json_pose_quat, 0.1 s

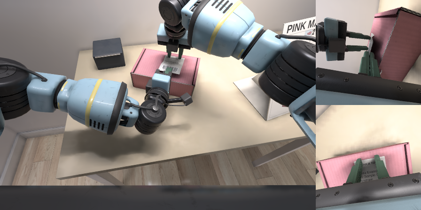R 685 -66 895, 30 -8 -95, -26 -96 0, 30. L 586 -38 899, 95 -28 -14, -14 4 -99, 0. Base. Head 0 56. Camera 192 0 1276, 56 0 -83, 0 -100 0
{"right": {"position": [0.685, -0.066, 0.895], "rotation": [0.021, 0.979, -0.131, 0.156], "gripper": 0.030}, "left": {"position": [0.586, -0.038, 0.899], "rotation": [0.391, -0.453, 0.605, -0.525], "gripper": 0.000}, "base": [0.000, 0.000, 0.000], "head": [-0.001, 0.976]}

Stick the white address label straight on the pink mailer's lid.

{"right": {"position": [0.685, -0.067, 0.890], "rotation": [0.022, 0.979, -0.131, 0.154]}, "left": {"position": [0.586, -0.038, 0.900], "rotation": [0.390, -0.454, 0.605, -0.526]}, "head": [0.001, 0.977]}
